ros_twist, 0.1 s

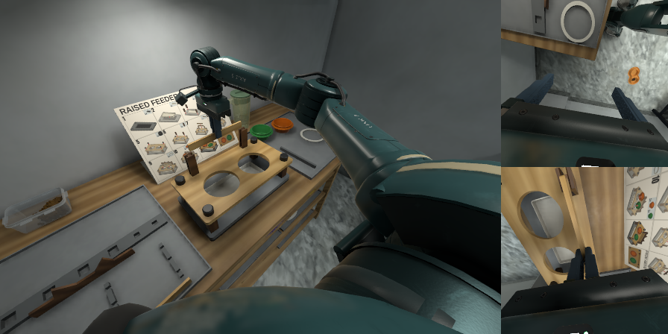R 594 -246 213, -1 -1 -100, 98 18 -1, 5. L 242 413 278, 1 0 -100, -98 -18 -1, 110. Base. Head -34 42. Camera 99 -47 534, 62 -41 -67, -56 -83 0

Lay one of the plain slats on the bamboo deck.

right_twist: {linear: {x: 0.003, y: -0.002, z: -0.018}, angular: {x: 0.00, y: 0.00, z: 0.00}}
right_gripper: {position: 0.000}
left_twist: {linear: {x: 0.000, y: 0.000, z: 0.000}, angular: {x: 0.00, y: 0.00, z: 0.00}}
left_gripper: {position: 0.110}
cmd_vel: {linear: {x: 0.000, y: 0.000}, angular: {z: 0.00}}
head: {pan: 0.00, tilt: 0.00}
